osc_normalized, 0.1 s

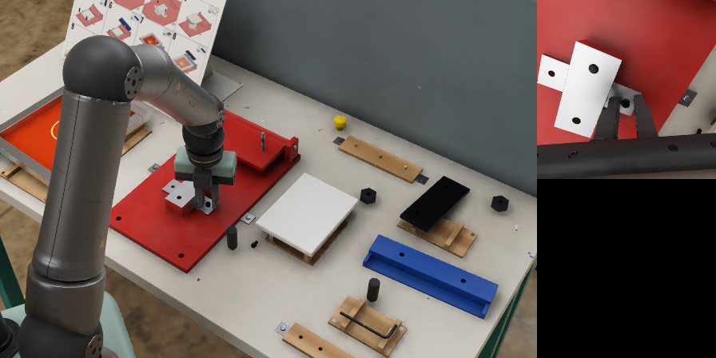R 368 320 33, -1 0 -100, 86 -51 -1, 17. Base. Camera 77 -659 1121, 28 65 -71, 92 -39 0

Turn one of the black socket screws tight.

[0.001, -0.004, 0.000, 0.000, 0.001, 0.356, 0.69, 0.000, 0.000, 0.000]
